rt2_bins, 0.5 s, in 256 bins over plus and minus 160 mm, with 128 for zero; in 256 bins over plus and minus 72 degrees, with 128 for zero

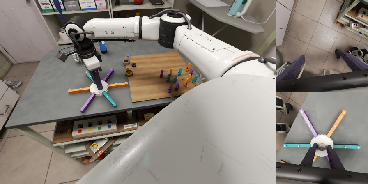R 559 -183 36, 0 0 -100, 99 -15 0, 39. L 388 483 222, 0 0 -100, 0 -100 0, 128. Base. Head -42 50. Camera 127 -52 469, 47 -43 -77, -67 -74 0

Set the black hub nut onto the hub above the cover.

0 130 107 148 128 128 141 170 128 128 128 128 128 128 0 128 128 128 128 128
